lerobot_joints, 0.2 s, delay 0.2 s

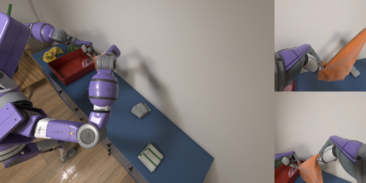R joints 138 61 -78 99 102 -58 47, 552 -162 451, 11 61 -78, 97 9 21, 0, tips 14 42 125, 17 52 126, 6 45 63, -10 43 56. L joints 119 44 -80 110 65 -48 86, 566 -3 308, 7 -66 -74, -99 4 -13, 0, tips 14 -40 124, 17 -53 125, 6 -45 63, -10 -43 55. Torso joints 419. Base. Camera 180 -614 1000, 49 26 -83, 67 -73 16
{"right_j1.pos": 138.2, "right_j2.pos": 61.0, "right_j3.pos": -78.2, "right_j4.pos": 98.6, "right_j5.pos": 102.4, "right_j6.pos": -58.2, "right_j7.pos": 46.7, "right_grip.pos": 0, "right_thumb_x.pos": 14.1, "right_thumb_y.pos": 41.7, "right_thumb_z.pos": 124.7, "right_index_x.pos": 17.5, "right_index_y.pos": 52.4, "right_index_z.pos": 126.0, "right_middle_x.pos": 6.5, "right_middle_y.pos": 44.8, "right_middle_z.pos": 62.7, "right_ring_x.pos": -10.2, "right_ring_y.pos": 42.8, "right_ring_z.pos": 55.8, "left_j1.pos": 118.9, "left_j2.pos": 44.1, "left_j3.pos": -79.8, "left_j4.pos": 110.2, "left_j5.pos": 64.5, "left_j6.pos": -48.5, "left_j7.pos": 85.8, "left_grip.pos": 0, "left_thumb_x.pos": 13.7, "left_thumb_y.pos": -40.5, "left_thumb_z.pos": 123.9, "left_index_x.pos": 16.6, "left_index_y.pos": -53.4, "left_index_z.pos": 125.3, "left_middle_x.pos": 6.4, "left_middle_y.pos": -44.7, "left_middle_z.pos": 62.8, "left_ring_x.pos": -10.0, "left_ring_y.pos": -43.4, "left_ring_z.pos": 55.5, "t1.pos": 419.3, "forward.pos": 0.0, "left.pos": 0.0, "turn_left.pos": 0.0}

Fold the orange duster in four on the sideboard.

{"right_j1.pos": 142.3, "right_j2.pos": 58.3, "right_j3.pos": -80.0, "right_j4.pos": 101.0, "right_j5.pos": 94.7, "right_j6.pos": -61.3, "right_j7.pos": 53.2, "right_grip.pos": 0, "right_thumb_x.pos": 17.3, "right_thumb_y.pos": 63.6, "right_thumb_z.pos": 115.5, "right_index_x.pos": 20.3, "right_index_y.pos": 30.2, "right_index_z.pos": 116.1, "right_middle_x.pos": 6.5, "right_middle_y.pos": 44.6, "right_middle_z.pos": 62.8, "right_ring_x.pos": -10.2, "right_ring_y.pos": 42.0, "right_ring_z.pos": 56.4, "left_j1.pos": 111.6, "left_j2.pos": 41.5, "left_j3.pos": -79.3, "left_j4.pos": 109.9, "left_j5.pos": 57.5, "left_j6.pos": -41.2, "left_j7.pos": 93.9, "left_grip.pos": 0, "left_thumb_x.pos": 16.9, "left_thumb_y.pos": -59.4, "left_thumb_z.pos": 116.3, "left_index_x.pos": 19.3, "left_index_y.pos": -34.5, "left_index_z.pos": 116.7, "left_middle_x.pos": 6.4, "left_middle_y.pos": -44.8, "left_middle_z.pos": 62.8, "left_ring_x.pos": -10.0, "left_ring_y.pos": -43.4, "left_ring_z.pos": 55.4, "t1.pos": 419.2, "forward.pos": 0.0, "left.pos": 0.0, "turn_left.pos": 0.0}
